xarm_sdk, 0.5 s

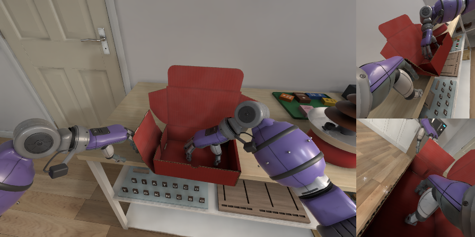R 549 -24 777, 1 1 -100, 11 99 1, 73, tips 16 3 125, 21 90 125, 4 91 125, -13 91 122. L 498 202 828, 23 -21 -95, -69 66 -31, 31, tips 15 -24 124, 21 -70 126, 4 -70 125, -12 -70 122. Base. Camera 204 12 1198, 80 11 -59, 13 -99 0
right.set_servo_cartesian([549.0, -23.6, 777.0, 179.5, 0.8, 173.9])
right.set_gripper_position(644)
right.move_thumb(16.1, 2.9, 124.5)
right.move_index(21.3, 90.3, 125.3)
right.move_middle(4.3, 91.0, 125.3)
right.move_ring(-12.6, 91.4, 121.6)
left.set_servo_cartesian([498.2, 202.4, 828.1, -161.7, 0.2, -133.7])
left.set_gripper_position(279)
left.move_thumb(15.3, -23.6, 124.1)
left.move_index(21.2, -69.7, 126.2)
left.move_middle(4.1, -70.4, 125.4)
left.move_ring(-12.3, -70.4, 121.6)
base.move(0.0, 0.0, 0.0)

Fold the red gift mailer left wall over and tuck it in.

right.set_servo_cartesian([546.5, -24.5, 763.8, 179.8, 0.0, 174.4])
right.set_gripper_position(646)
right.move_thumb(12.1, 3.9, 124.5)
right.move_index(21.4, 90.4, 125.2)
right.move_middle(5.7, 93.2, 126.5)
right.move_ring(-12.6, 91.6, 121.6)
left.set_servo_cartesian([518.8, 172.1, 838.6, -157.3, -0.2, -146.2])
left.set_gripper_position(281)
left.move_thumb(15.4, -23.5, 124.1)
left.move_index(20.2, -69.7, 125.2)
left.move_ring(-12.3, -70.5, 121.7)
base.move(0.2, 0.0, 0.0)
